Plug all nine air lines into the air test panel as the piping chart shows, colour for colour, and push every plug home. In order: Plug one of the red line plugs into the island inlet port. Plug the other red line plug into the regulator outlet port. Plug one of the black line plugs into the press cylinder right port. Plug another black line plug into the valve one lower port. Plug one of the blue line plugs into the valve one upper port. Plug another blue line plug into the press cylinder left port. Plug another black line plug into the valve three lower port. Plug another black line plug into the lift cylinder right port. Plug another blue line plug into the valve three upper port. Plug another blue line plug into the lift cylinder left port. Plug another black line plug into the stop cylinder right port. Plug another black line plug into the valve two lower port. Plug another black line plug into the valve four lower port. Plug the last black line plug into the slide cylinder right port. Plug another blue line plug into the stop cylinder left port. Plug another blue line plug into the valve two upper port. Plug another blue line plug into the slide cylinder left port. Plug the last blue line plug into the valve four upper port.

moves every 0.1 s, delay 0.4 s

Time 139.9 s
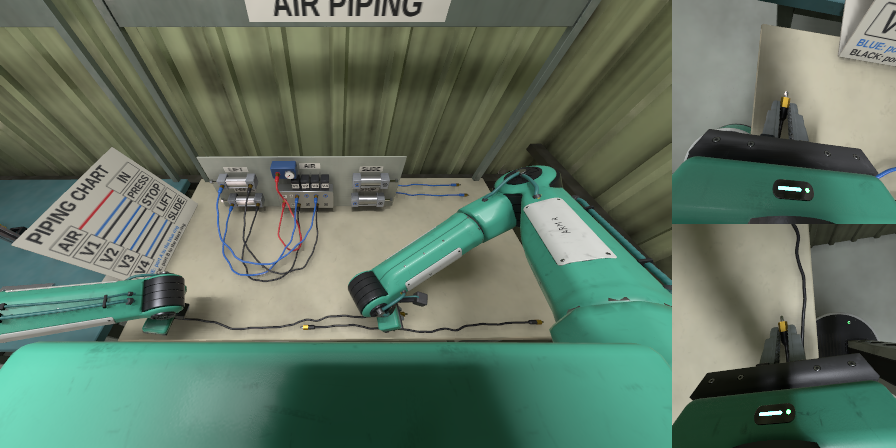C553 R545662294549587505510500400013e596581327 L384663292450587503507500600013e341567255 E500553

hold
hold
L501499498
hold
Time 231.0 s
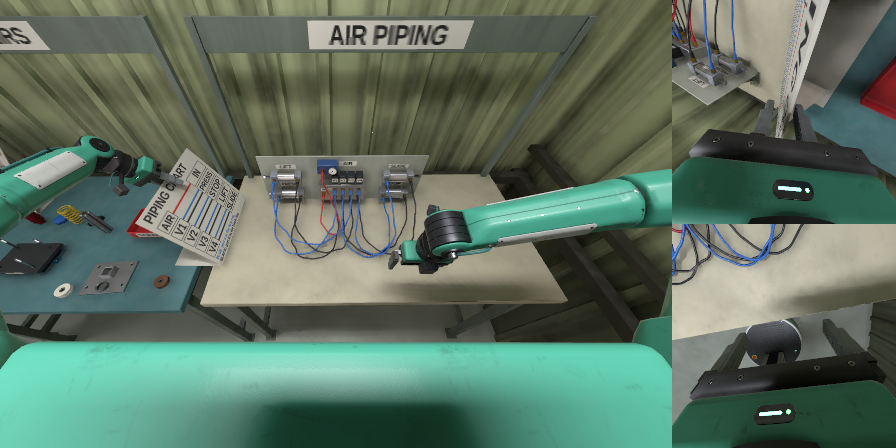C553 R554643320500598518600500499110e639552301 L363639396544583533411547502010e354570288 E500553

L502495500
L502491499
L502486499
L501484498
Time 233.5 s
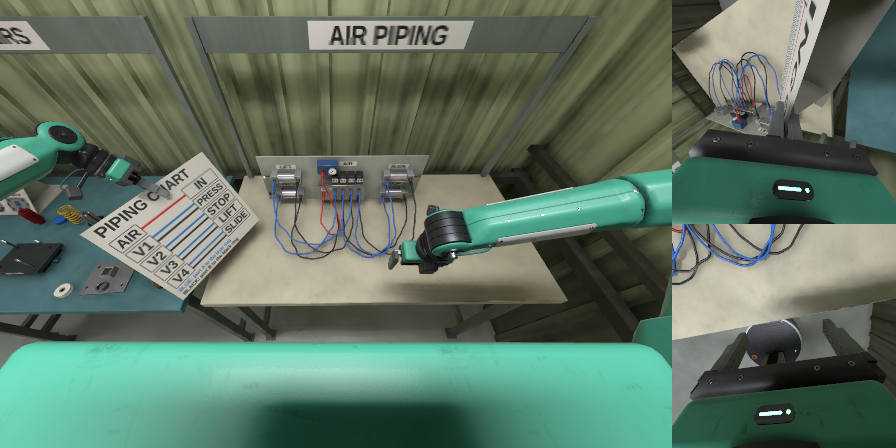C553 R554643320500598518600500499110e639552301 L380619363555583507424546546003e343561266 E500553

L538500480499520500500
L542502485500519500500
L545502487500519499500e508502525
L545502487500519499500e509501526
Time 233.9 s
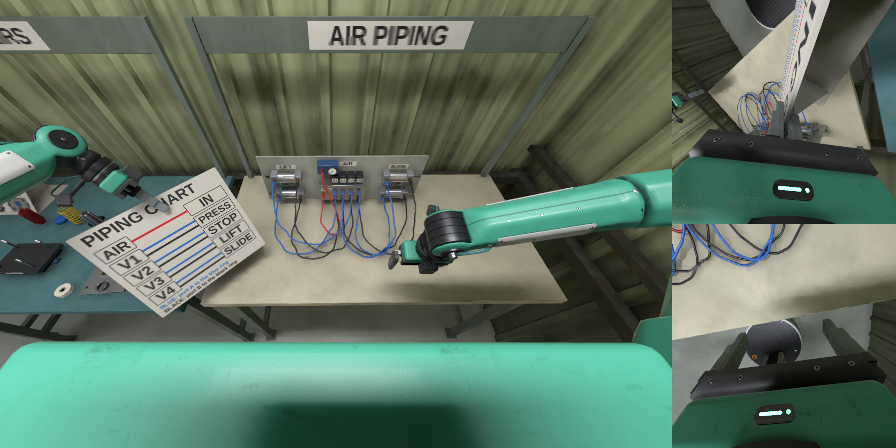C553 R554643320500598518600500499110e639552301 L388617348555583491440546566003e342560261 E500553

L544502486500519500500
L544503486500519500500
L546504488499517499500
L546505491499514499500
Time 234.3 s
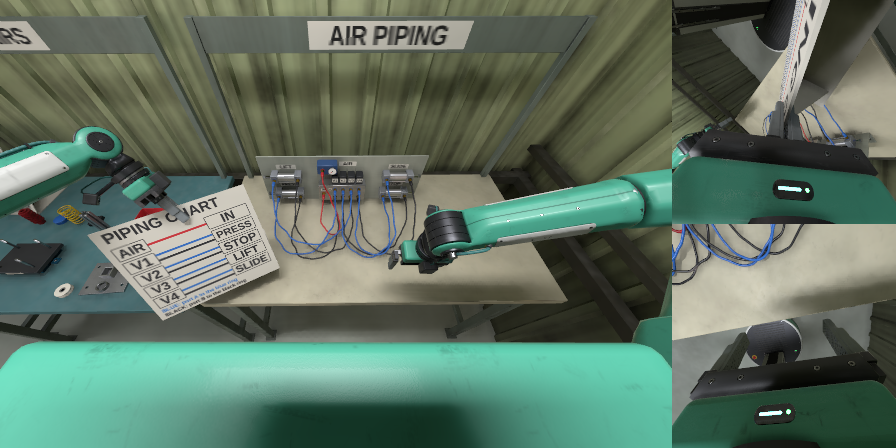C553 R554643320500598518600500499110e639552301 L407619341549583474465546581003e345562271 E500553

L547508494500510500500e520507535
L549510497500507500500e522505536
L549511499500505500500
L548512500500504500500
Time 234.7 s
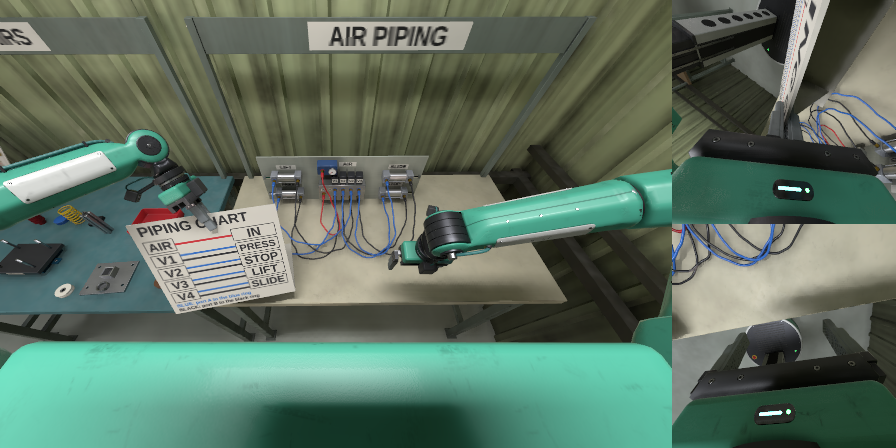C553 R554643320500598518600500499110e638552301 L427621336541583462488547588003e351565283 E500553

L546512500500504500500
L544512500499503500500
L541511501499502500500
L536511502
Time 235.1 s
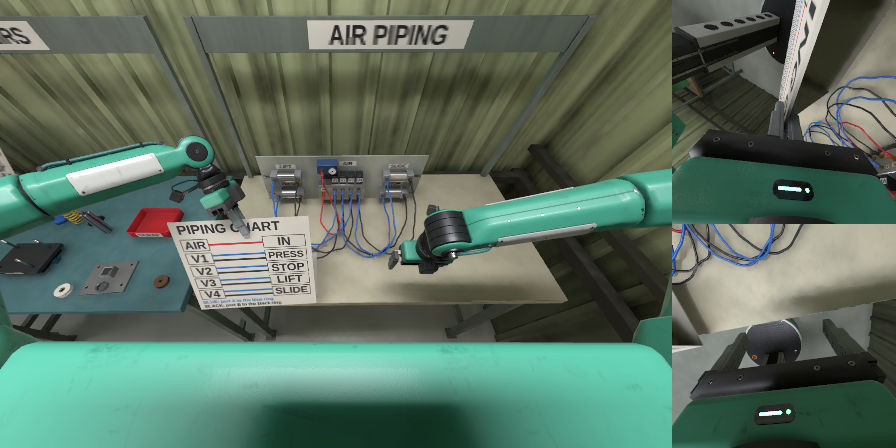C553 R554643320500598518600500499110e638552301 L447626335536583458497546589003e360567298 E500553

L532510502
L527510502
L519510501e516504512
L511510500
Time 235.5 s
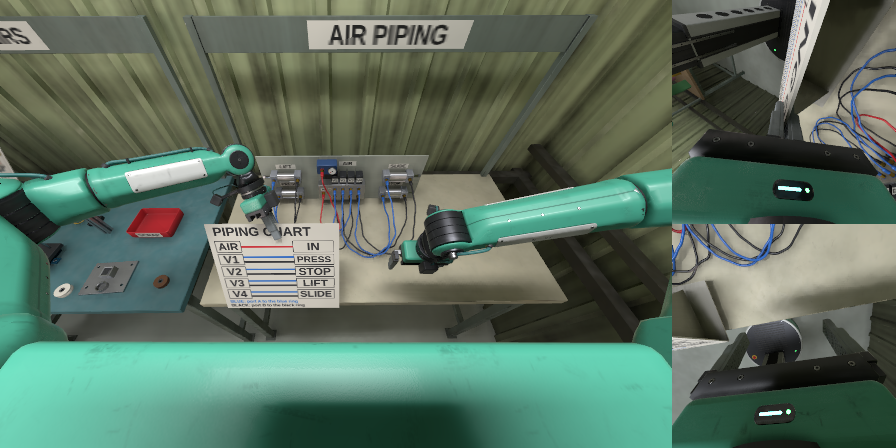C553 R554643320500598518600500499110e638552300 L466631336534583456501547588003e372572309 E500553

L504507500
L501506499500500500540
L499503499500500500540
L499501498500500500540
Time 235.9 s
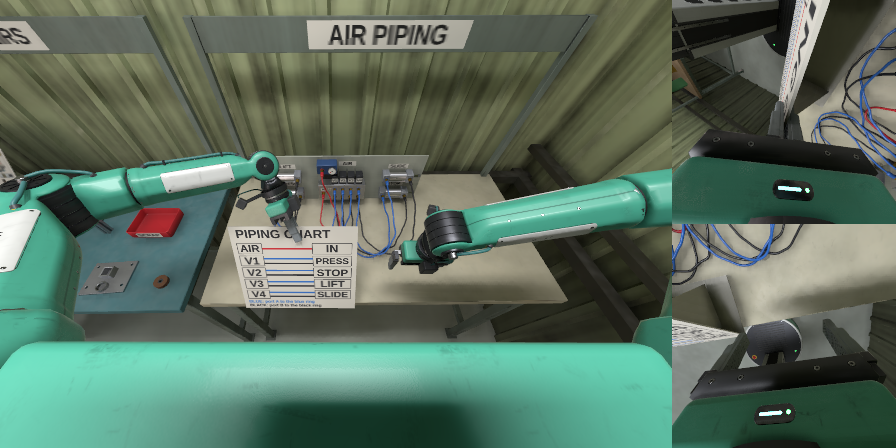C553 R553643320500598518600500499110e638552300 L476636337534583456501547588003e378574314 E500553

L499499499500500500522
L500499499
hold
hold
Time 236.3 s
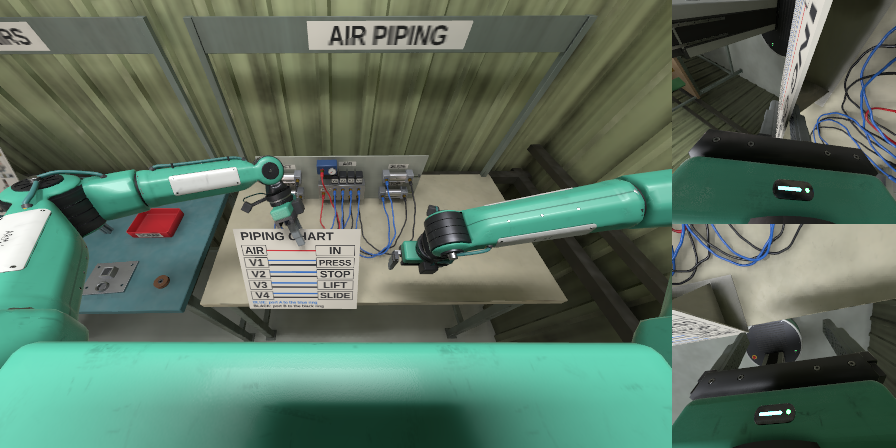C553 R553643320500598518600500499110e638552301 L477639337534583456501546589028e379576314 E500553

L499498499
L498496500
L495489504
L492481509
L489471513
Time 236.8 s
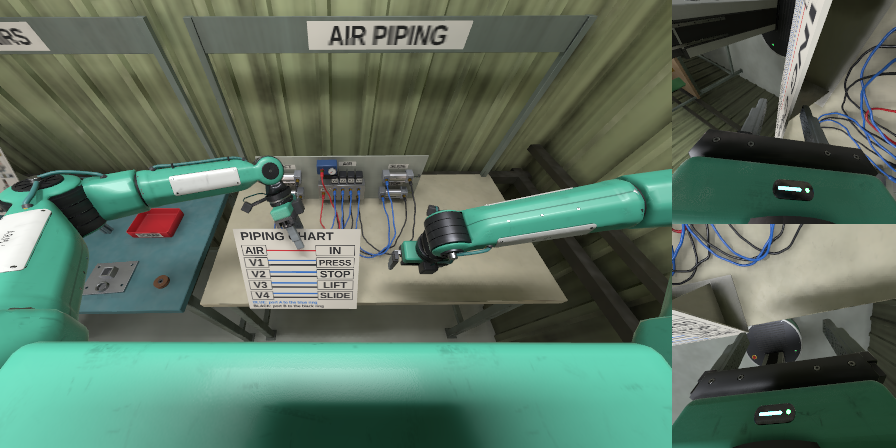C553 R553643320500598518600500499110e638552301 L477639337534583456501547589050e379576314 E500553

L487464515
L483462512
L478464508
L468473503
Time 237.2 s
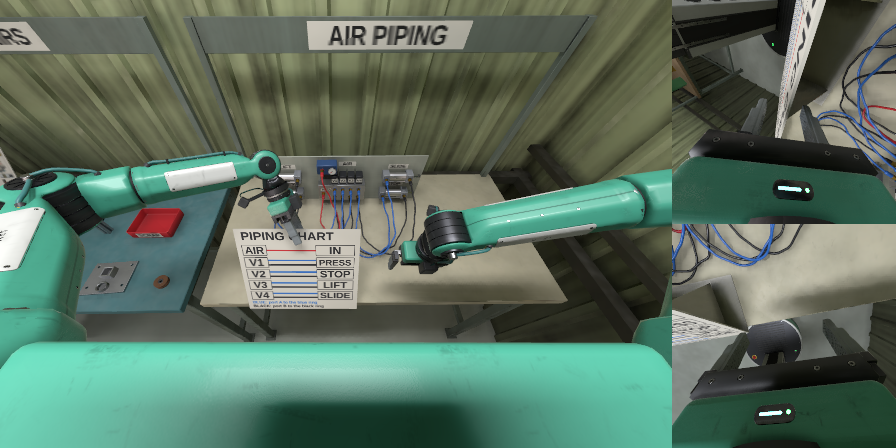C553 R553643320500598518600500499110e638552301 L475635339534583456500547589050e378574314 E500553

L457481500e477487481
L449489499
L445492499
L444494499
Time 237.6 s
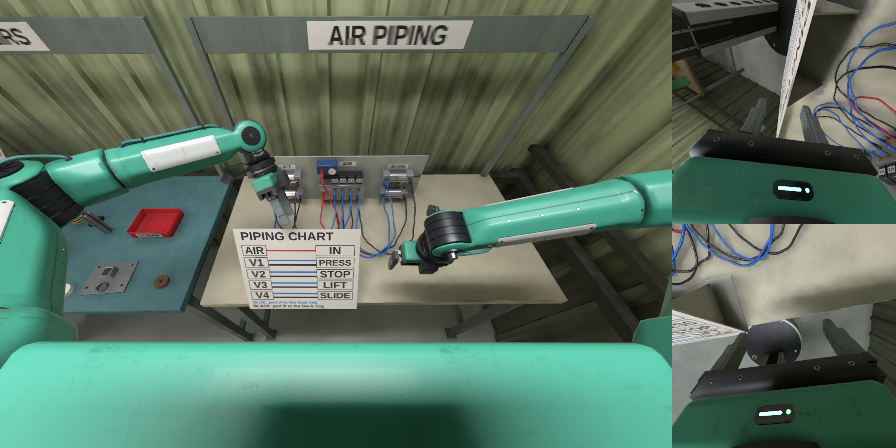C553 R553643320500598518600500499110e638552300 L468620345534583456500546589050e375567312 E500553

L443494499
L444494499
L445494499e483494476
L453495499e488493482
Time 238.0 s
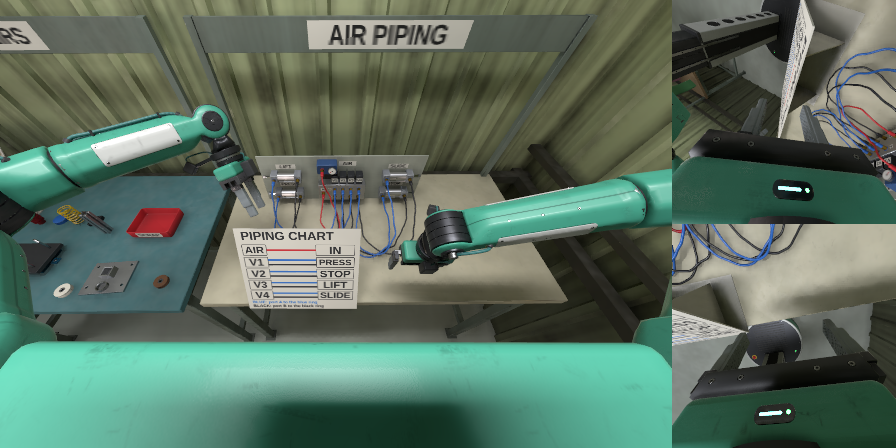C553 R554643320500598518600500499110e638552301 L447613346534583456501546589050e364563302 E500553

L462496499
L476497499
L488498499
hold
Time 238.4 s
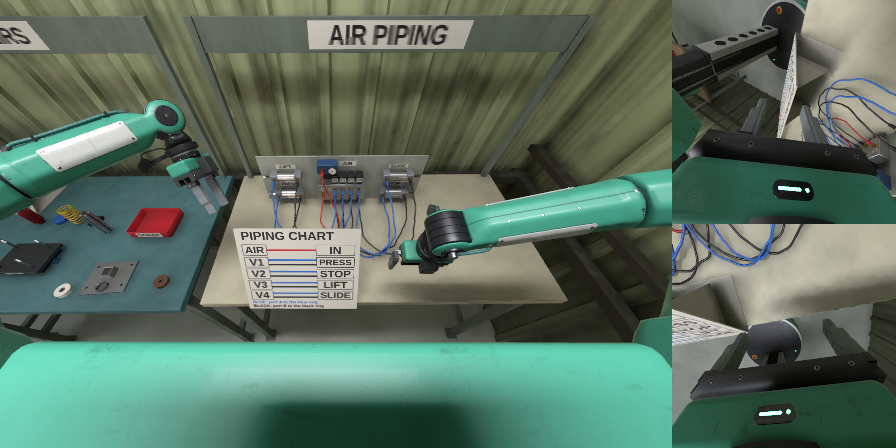C553 R554643320500598518600500499110e639552301 L423611346535583456500546589050e355561290 E500553

hold
hold
hold
hold
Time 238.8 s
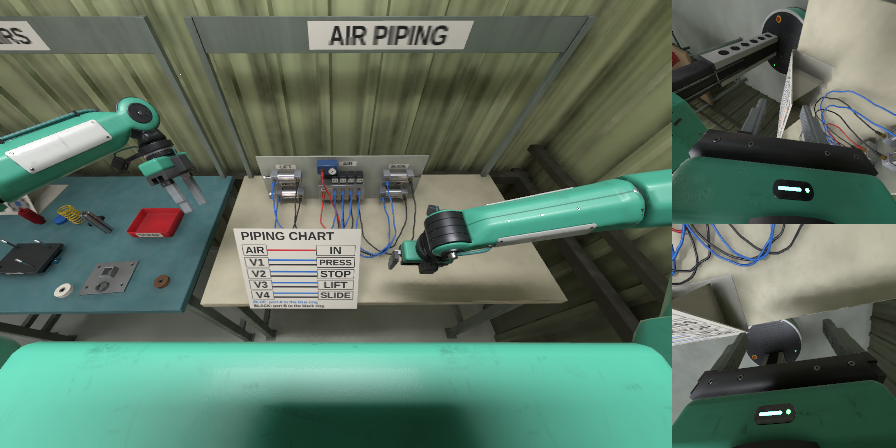C553 R554643320500598518600500499110e639552301 L411610346534583456501547588050e352560286 E500553

L500500499
hold
hold
hold
R501507495
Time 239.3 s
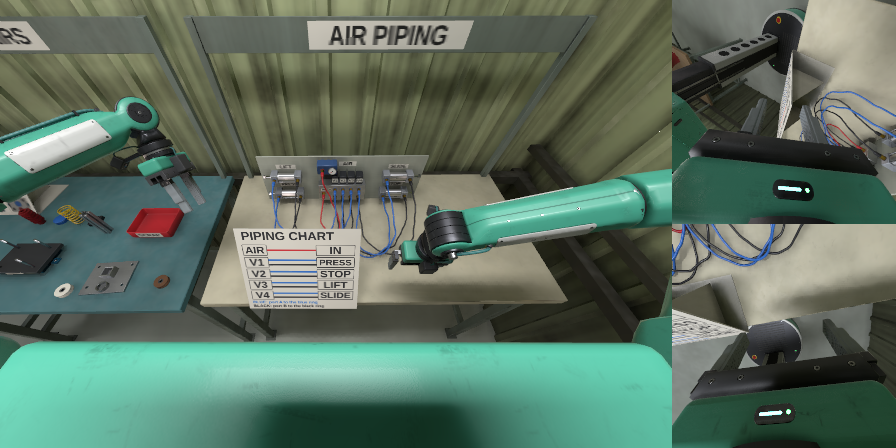C553 R554643320500598518600500499110e639552301 L411610346534583456501547588050e352560286 E500553

R500517491499500500500
R500530484498500500500
R500540480498500500500
R500547476497500500500e497541500
R500549475497500500500e497543498
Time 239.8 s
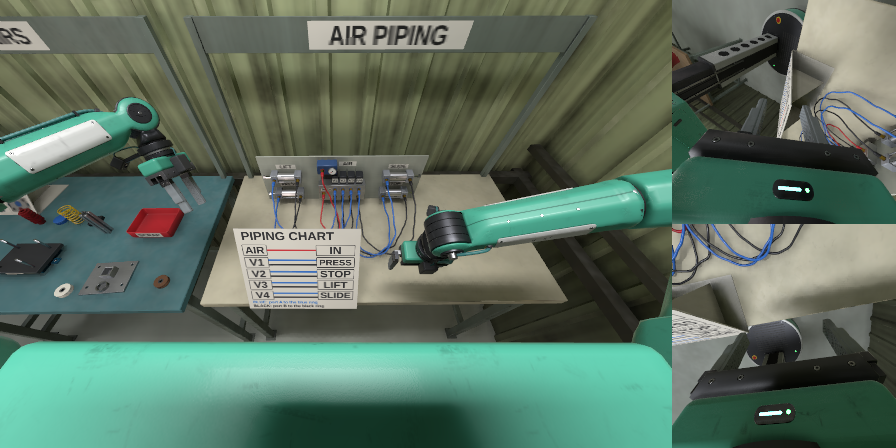C553 R554644319500598518600500499110e639553301 L411611346534583456501547588050e352560286 E500553

R496549475497501500500
R490545477497500500500
R477538482497500500500
R465532486497500501500
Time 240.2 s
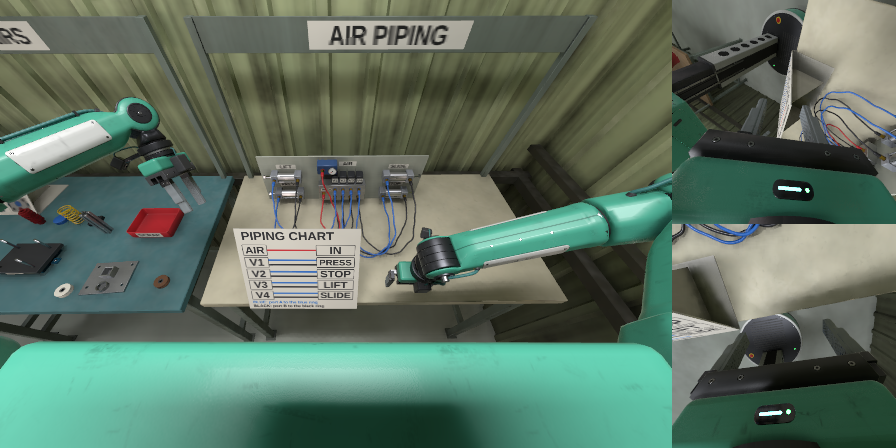C553 R553660312500599514600500499110e637566302 L411611346534583456501547588050e352560286 E500553

R456527489497500501500
R452522491498500500500
R449516494499500500500
R447511496499500500500e448522518
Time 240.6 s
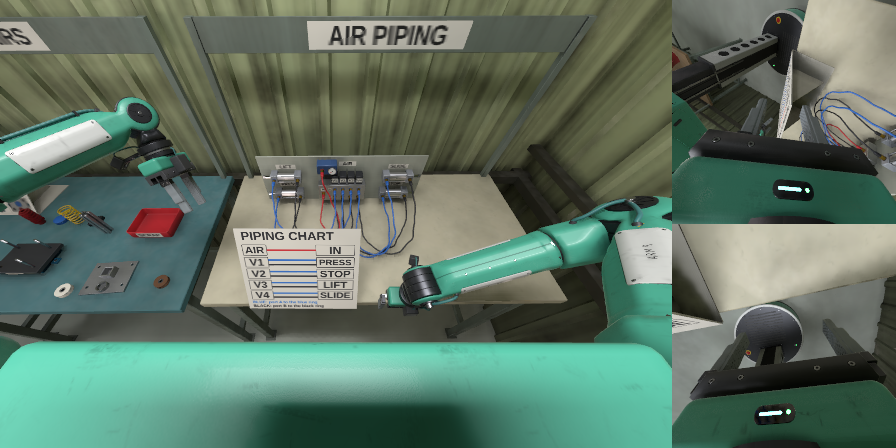C553 R546682303501600509600500499110e625586308 L411610346534583456500547588050e351560286 E500553

R446505498e447517516
R444502499e447515513
R444501500500500501500
R445501500
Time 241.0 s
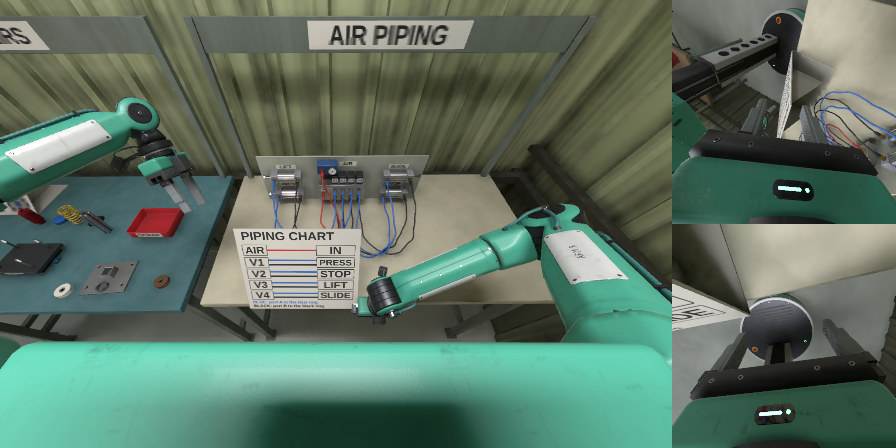C553 R528690300501600506600500499110e610596314 L411611346534583456501547588050e352560286 E500553

R445500500
R446500500
R453500500
R463500500
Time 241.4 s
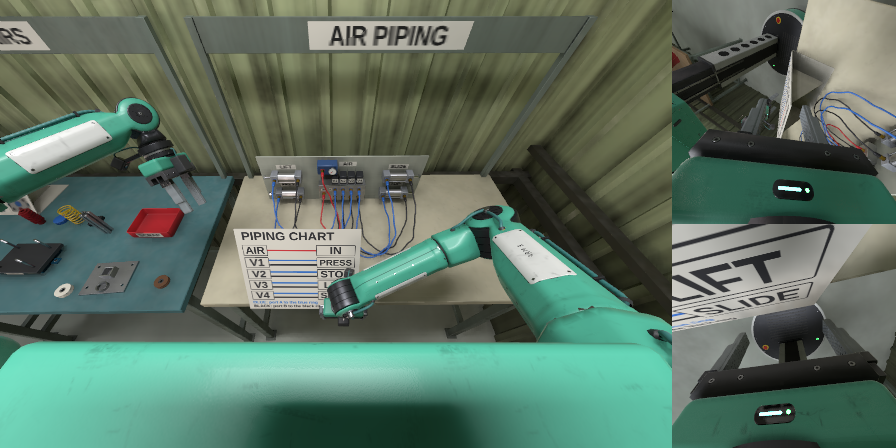C553 R504693299501600505600499498110e587604320 L411611346534583456501547588050e352560286 E500553

R477499499
R490499499
hold
hold
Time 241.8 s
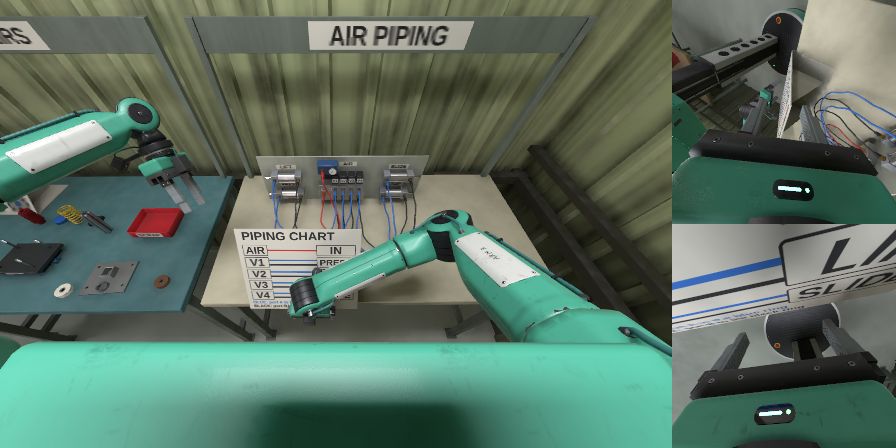C553 R481693300501600505600499498110e566608320 L411611346534583456501547588050e352560286 E500553

R501499499
hold
R500499500
R501499503
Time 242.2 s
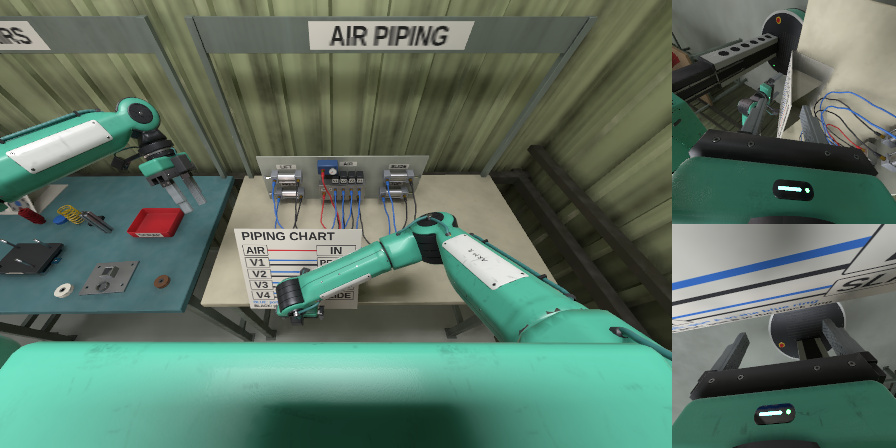C553 R474693300500600505600500498110e560609320 L411611346534583456501547588050e352560286 E500553

R501499507
R501500512
R501500517
R501499521
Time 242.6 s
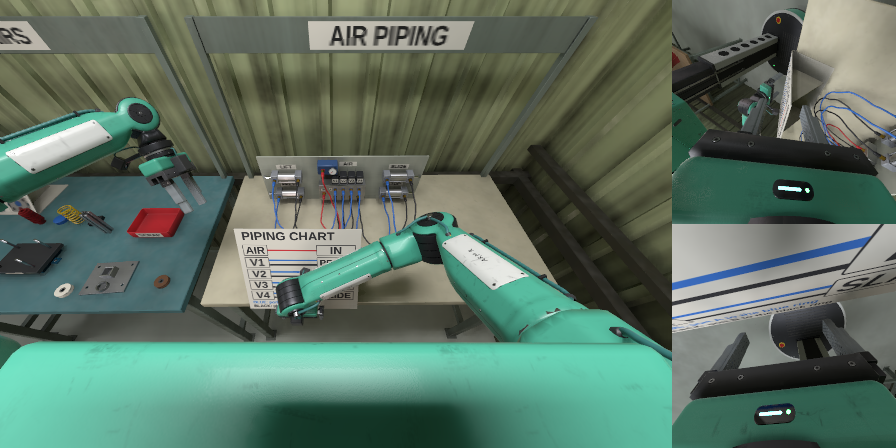C553 R474693300500600505600500498110e559609320 L411611346534583456501547588050e352560286 E500553

R501499523
R501499523
R502499523
R502499523
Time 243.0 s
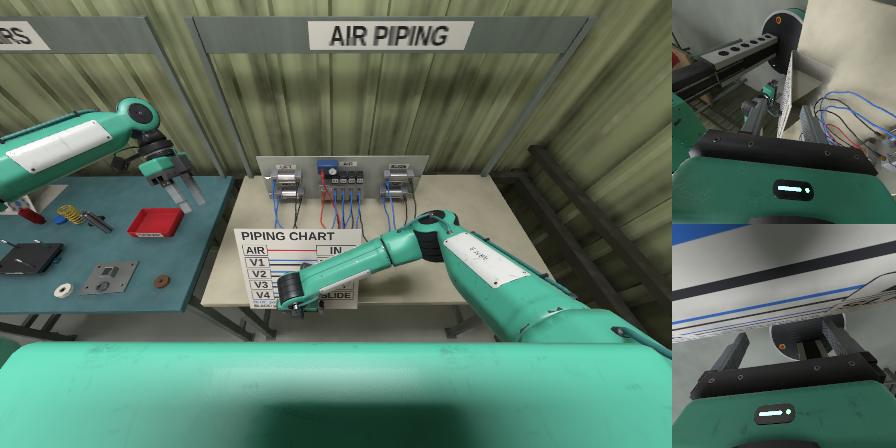C553 R474693305500600505600500499110e560608321 L411611346534583456501547588050e352560286 E500553

R501500522
R501500523
R501499522
R501499523
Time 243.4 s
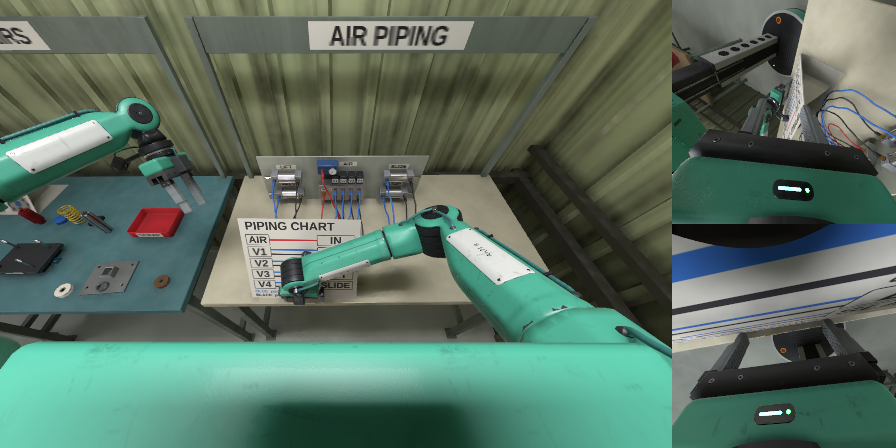C553 R474693316500600505600500499110e561605322 L411611346534583456501547588050e352560286 E500553

R501500523
R501500523501499500500
R501500523
R501500520
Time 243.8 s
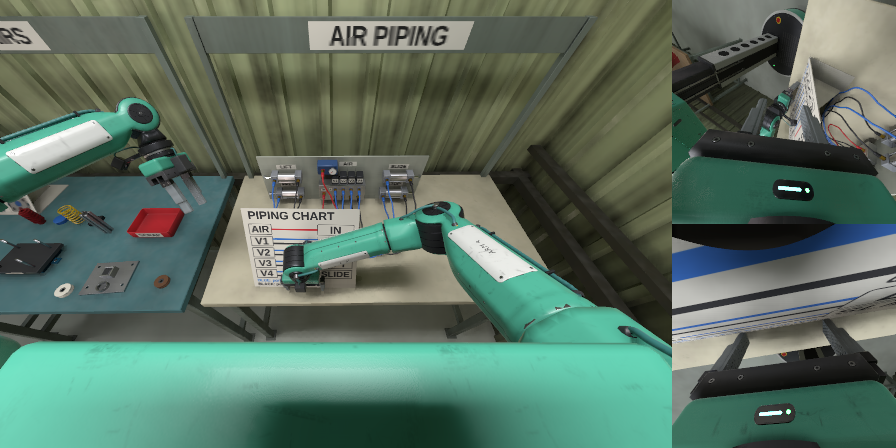C553 R474693325500600505600500498110e561603323 L411611346534583456501547588050e352560286 E500553

R501499516
R501499511
R501500505
hold
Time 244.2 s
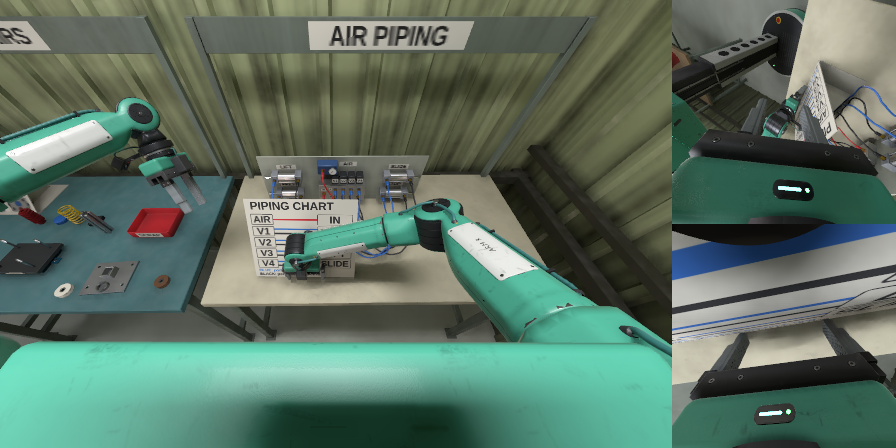C553 R474693335500600505600500499110e560602324 L411611346534583456501547588050e352560286 E500553

hold
hold
hold
hold
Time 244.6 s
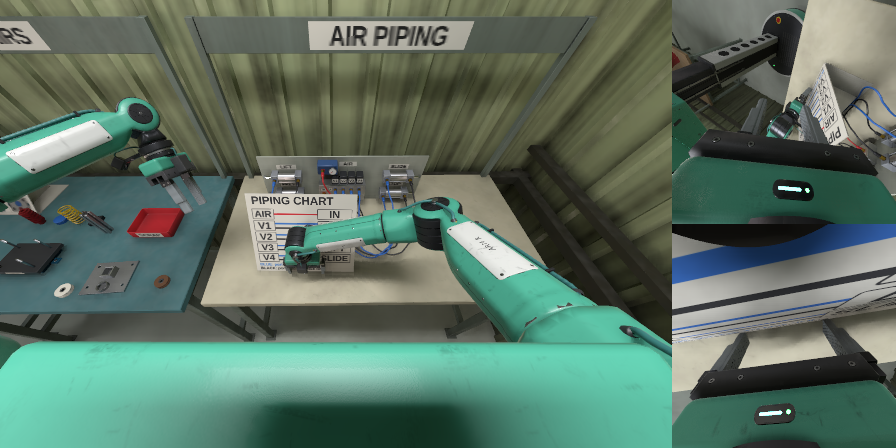C553 R474693340501600505600499499110e559601324 L411611346534583456501547588050e352560286 E500553

hold
R501500499
R501500497
R501500494
R501500492
R501499492
R501499492
R501499492
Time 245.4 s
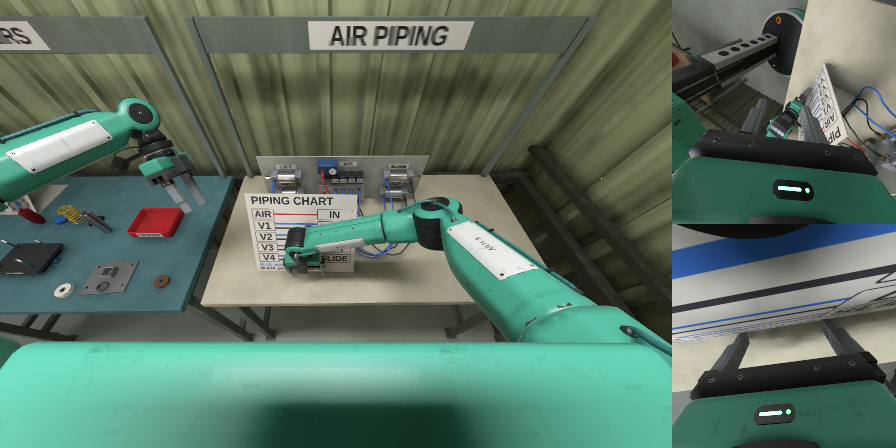C553 R474693339501600505600499499110e559601324 L411611346534583456501547588050e352560286 E500553

R501500492
R501500493
R501499492
R501499492
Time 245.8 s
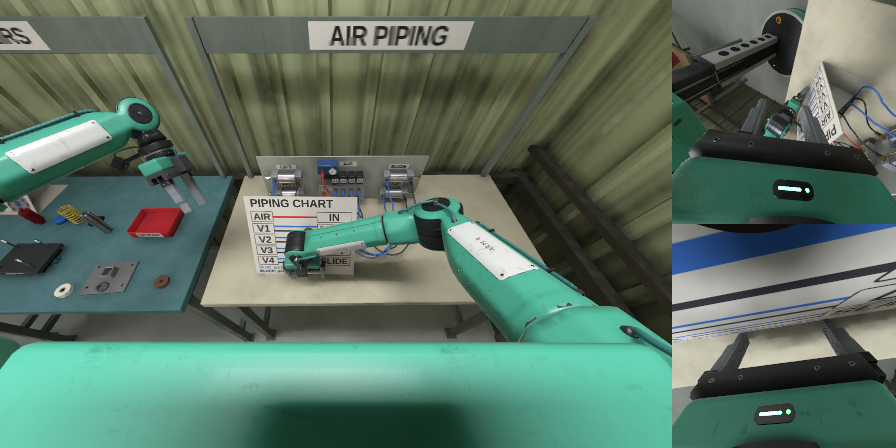C553 R474693336500600505600500499110e560601324 L411611346534583456501547588050e352560286 E500553

R501499493
R501499493
R501499493
R501499494
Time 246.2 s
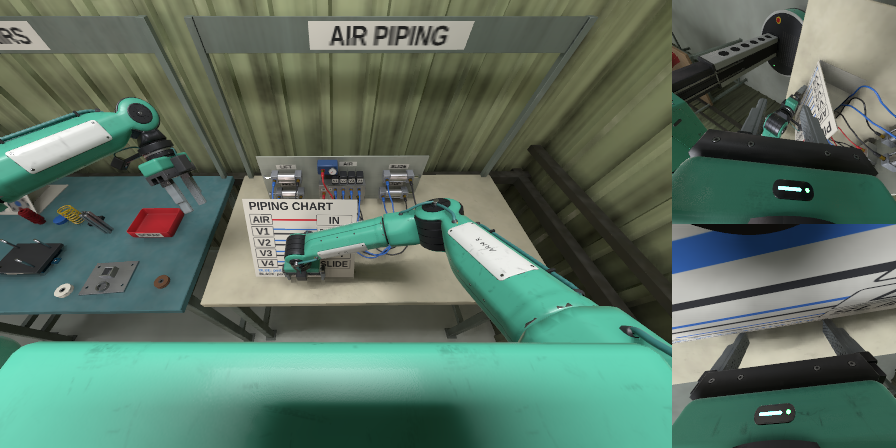C553 R474693333500600505600500499110e560602324 L411611346534583456501547588050e352560286 E500553

R501500496
hold
hold
hold
